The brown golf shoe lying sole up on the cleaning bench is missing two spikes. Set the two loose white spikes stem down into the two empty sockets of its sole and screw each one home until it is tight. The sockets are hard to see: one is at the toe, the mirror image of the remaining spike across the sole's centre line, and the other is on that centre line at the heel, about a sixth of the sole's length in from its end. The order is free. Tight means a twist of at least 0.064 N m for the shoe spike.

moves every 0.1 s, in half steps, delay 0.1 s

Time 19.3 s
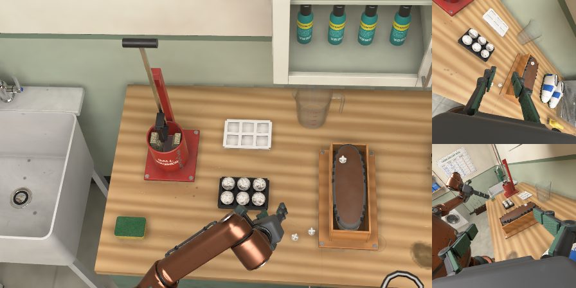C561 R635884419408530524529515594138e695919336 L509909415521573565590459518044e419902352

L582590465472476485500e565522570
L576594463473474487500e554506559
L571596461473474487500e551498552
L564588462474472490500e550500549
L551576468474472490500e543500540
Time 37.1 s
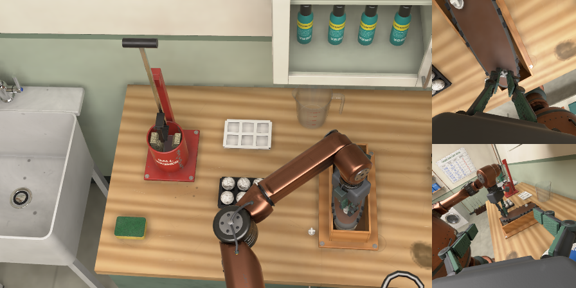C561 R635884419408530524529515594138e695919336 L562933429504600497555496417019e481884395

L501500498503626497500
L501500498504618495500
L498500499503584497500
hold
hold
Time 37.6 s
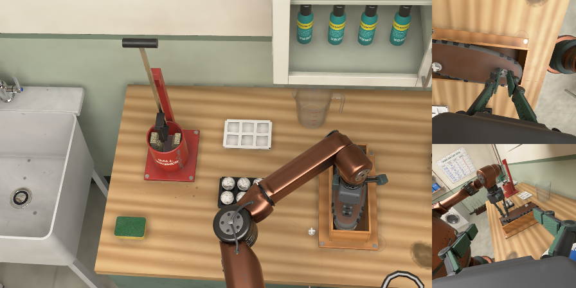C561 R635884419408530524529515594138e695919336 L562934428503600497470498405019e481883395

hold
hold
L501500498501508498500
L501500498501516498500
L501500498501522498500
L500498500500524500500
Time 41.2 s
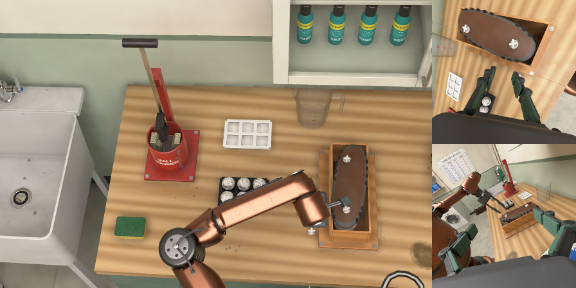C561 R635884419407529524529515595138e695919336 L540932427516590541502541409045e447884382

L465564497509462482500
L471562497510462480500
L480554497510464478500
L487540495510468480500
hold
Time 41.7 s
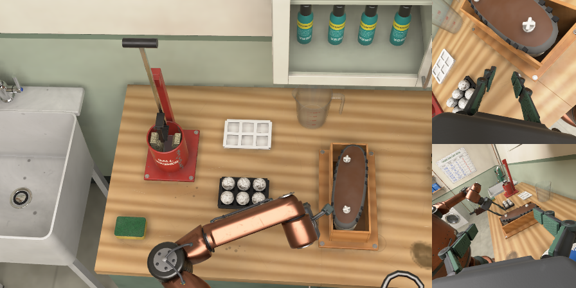C561 R635884419408530524529515595138e695919336 L534946427516584552534544417045e438892375

hold
L500500500
hold
hold
L502508494488508508500
L507518488476516517500
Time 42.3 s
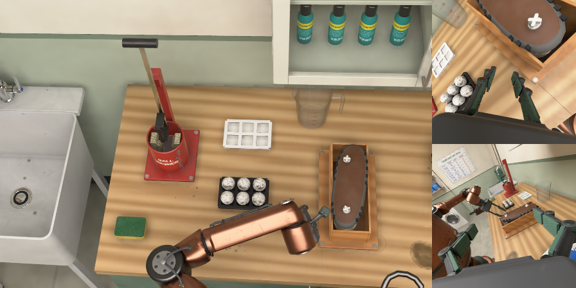C561 R635884419408530524529515595138e695919336 L533947427516583554540544420045e437895374

L510524485468522522500
L513526483466524521500
L512522485466526521500
L510522485465526519500
L509520488464526516500
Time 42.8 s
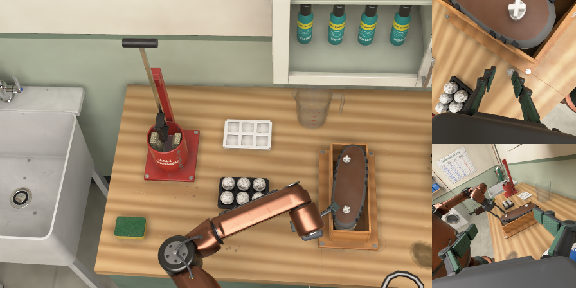C561 R635884419408530524529515594138e695919336 L535953423509595531519529406045e444894380

L507520492464526516489
L505518498465528514500
L504518501465526512500
L501520503476518508500
L501520503
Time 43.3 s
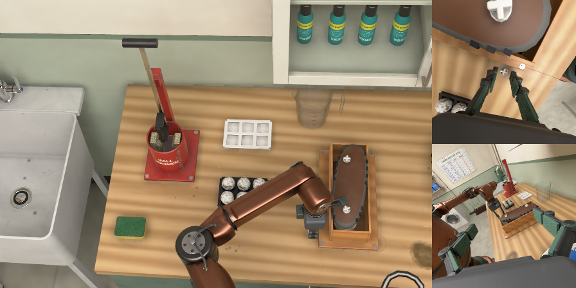C561 R635884419408530524529515594138e695919336 L536957422500600502497502400034e455895386

L498520499
L499514497
L500508500
hold
L500500500
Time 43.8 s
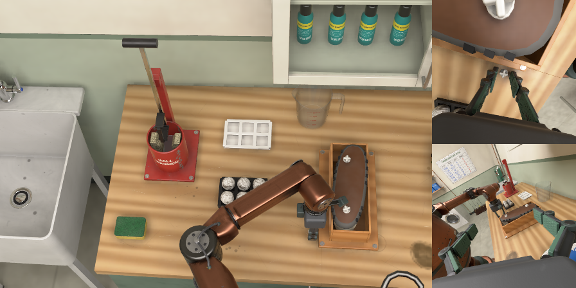C561 R635884419408530524529515594138e695919336 L537960423500600500495500400034e458897387

hold
hold
hold
L500500500500500500466
hold
hold
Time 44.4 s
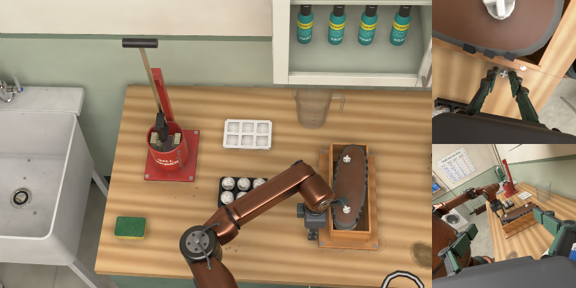C561 R635884419408530524529515594138e695919336 L537960423500600500495500400032e458897387

hold
hold
hold
L500494500
L502476501503498499500
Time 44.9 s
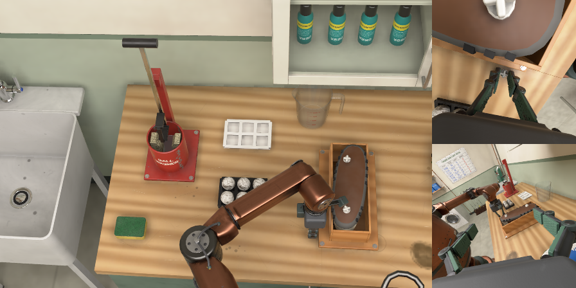C561 R635884419408530524529515594138e695919336 L537960423500600500495500400021e458897387

L503450503503496499500
L508416507508486497500
L512390513512478496500
L522376526515474495500
L533380538515472495500
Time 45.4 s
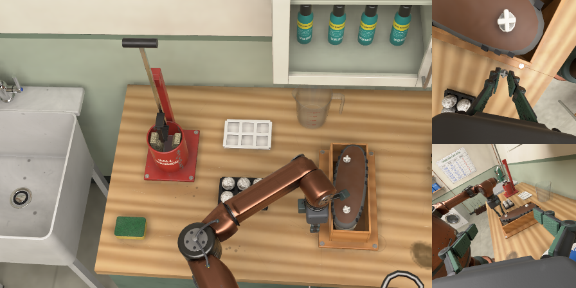C561 R635884419408530524529515595138e695919336 L538948424501600504502504400021e457891388

L546394554515472493500
L558410567515472493500
L567432581516472491500
L575452591516472491500
L581474597519472490500
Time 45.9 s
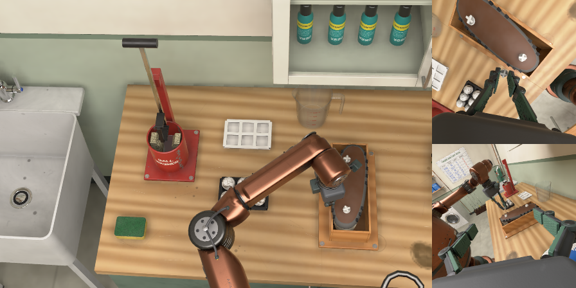C561 R635884419408530524529515594138e695919336 L548925436504599515524514404021e468879392

L582492600519472490500
L584508600519472488500
L581518597518472487500
L569520584518474486500
L552518565518476487500
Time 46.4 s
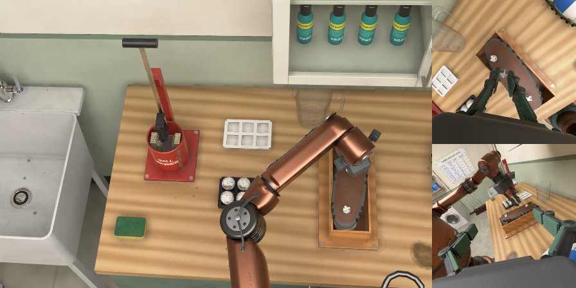C561 R635884419408530524529515594138e695919336 L567923457507596527545521413021e489877396

L530512539514482490500
hold
hold
hold
hold
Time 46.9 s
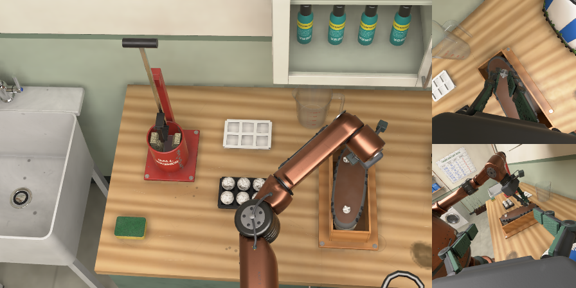C561 R635884419408530524529515594138e695919336 L575925466509593536557525421021e496878397

hold
L500498500
R498498499e501502503 Le499506502
R498496499e502506505 L500496500e499510502
Re503510510 Le498514506
Re504514512 Le498516506
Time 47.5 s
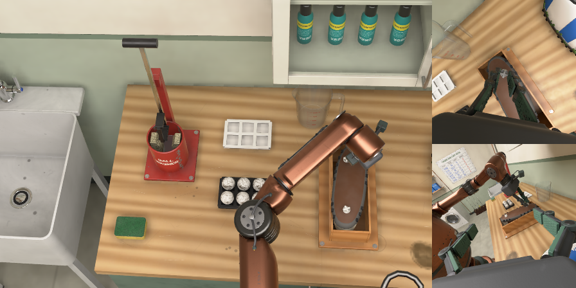C561 R635884419408530524529515594138e695920336 L575926466509593536557525421021e496879397

R501498498e505518515 L499496497e499518508
Re506520517 Le499522508
Re506520519 Le500522511
Re506520519 Le500522511
Re505520521 Le502522511
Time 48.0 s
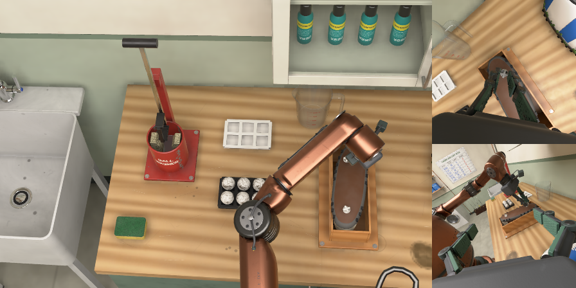C561 R635884419408530524529515594138e696924340 L574925466509593536557525421021e495883399

Re505522521 Le502524511
Re505522521 L500500500e502526511
Re505520521 Le502524511
R498500499e504518519 Le501520509
Re503514514 Le502516507
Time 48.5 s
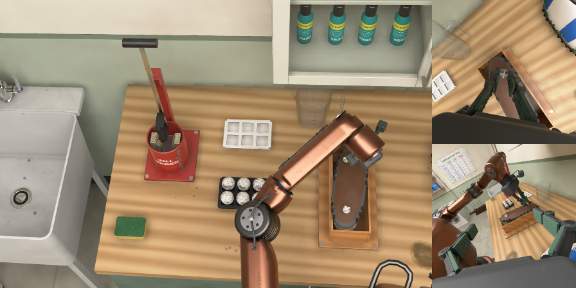C561 R635884419408530524529515594138e697928344 L574925466509593536557525421021e496889401

L498500499
Re502508507 Le500508504
hold
hold
hold
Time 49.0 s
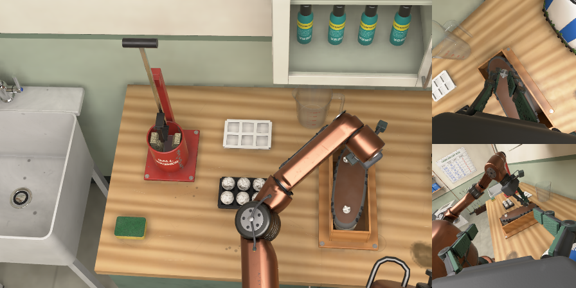C561 R635884419408530524529515594138e698930346 L574926466509593536557525421021e496891402

R499500497
L501500498
hold
L501506503496500500500
L500516506483502500500
